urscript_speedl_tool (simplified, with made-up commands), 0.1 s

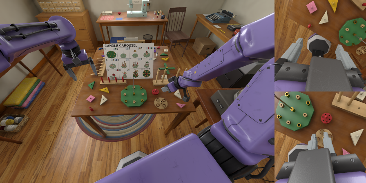R 180 486 400, -30 85 43, 82 0 57, 20. L -274 357 387, 0 100 0, 92 0 39, 94. Base. Camera 1423, 0 79 61, 100 0 0

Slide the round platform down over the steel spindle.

right: speedl(in_tool([-0.097, 0.005, 0.142, 0.01, 0.24, -0.01]), a=5)
right: rq_move(164)
left: speedl(in_tool([0.000, 0.000, 0.000, 0.00, 0.00, 0.00]), a=5)
left: rq_move(0)
set_base([0.000, 0.000, 0.00])
